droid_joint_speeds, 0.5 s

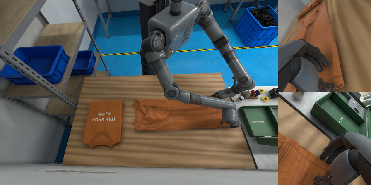R joints 42 18 -37 63 49 -57 -18, 672 -75 22, -5 -5 -100, 67 74 -8, 36, tips 17 20 124, 26 73 124, 6 73 124, -15 73 121. L joints 41 25 -42 72 88 -84 -84, 522 43 24, -6 -10 -99, 49 86 -11, 35, tips 16 -21 123, 26 -73 124, 6 -73 124, -15 -73 121. Torso joints 672. Base. Camera 469 -637 957, -39 28 -87, 69 72 -8

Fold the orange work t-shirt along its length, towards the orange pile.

[0.00, -0.01, 0.00, -0.03, 0.01, 0.02, -0.02, 0.62, 0.000, 0.000, 0.000, 0.000, 0.000, 0.000, 0.000, 0.000, 0.000, 0.000, 0.000, 0.000, 0.00, -0.02, -0.01, -0.04, 0.00, 0.01, -0.03, 0.62, 0.002, 0.003, 0.000, 0.000, 0.000, 0.000, 0.000, 0.000, 0.000, 0.000, 0.000, 0.000, 0.000, 0.000, 0.000, 0.000]
